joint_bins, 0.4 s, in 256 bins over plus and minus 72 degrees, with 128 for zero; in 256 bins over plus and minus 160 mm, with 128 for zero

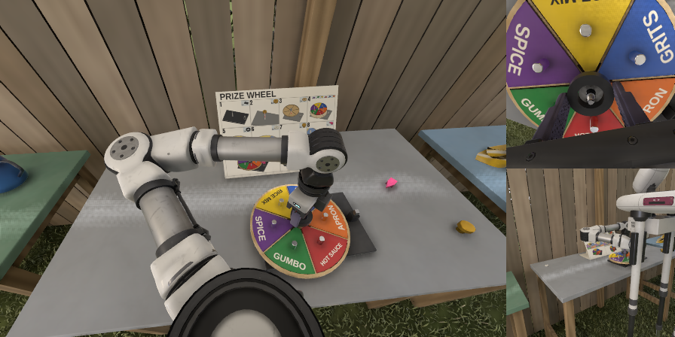R joints -39 95 76 140 75 95 35, 494 -159 93, -1 0 -100, 67 -74 -1, 57. Torso joints 576. Base. Camera 249 -7 547, 68 -6 -73, -9 -100 0

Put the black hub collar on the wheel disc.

128 127 131 129 131 127 128 105 128 128 128 128
